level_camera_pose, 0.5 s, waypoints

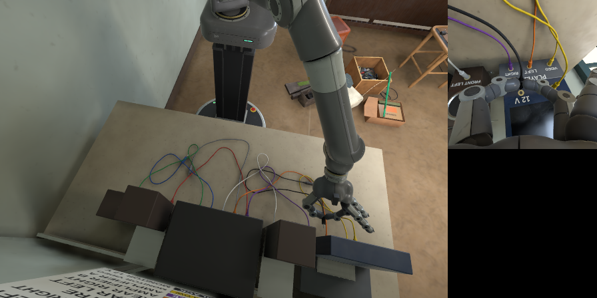R 347 746 97, 6 83 -56, 96 -21 -21, 4, tips 0 -17 159, 30 126 155, 0 10 161, -30 125 157. Base. Camera 863, 0 90 43, 100 0 0
R587687274506583444596479479004t500500500i500500500m500500500r500500500 B500500500

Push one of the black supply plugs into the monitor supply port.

R585686266511589456596479480000t500507495i500499500m500489493
